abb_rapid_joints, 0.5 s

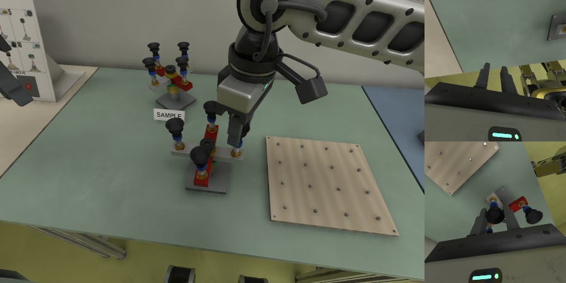R joints 89 19 -80 107 -85 98 22, 359 -12 974, -5 4 -100, -91 41 6, 34. L joints 99 80 -73 119 -75 112 20, 330 349 1052, 0 0 -100, -38 -93 0, 25. Torso joints 378. Base. Camera 115 9 1245, 62 7 -78, 12 -99 0
T_ROB_R: MoveAbsJ [89.5,19.3,-79.8,106.7,-84.7,97.8,22.1], vmax, fine, tool0;
T_ROB_R: g_MoveTo 34.2;
T_ROB_L: MoveAbsJ [99.5,79.9,-73.3,118.7,-75.4,111.8,19.6], vmax, fine, tool0;
T_ROB_L: g_MoveTo 24.6;
Set_torso [377.6];
Set_base [0.0,0.0,0.0];

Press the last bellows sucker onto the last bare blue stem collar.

T_ROB_R: MoveAbsJ [88.2,19.5,-80.9,107.1,-86.3,96.7,21.9], vmax, fine, tool0;
T_ROB_R: g_MoveTo 0.0;
Set_base [-0.1,0.0,0.0];
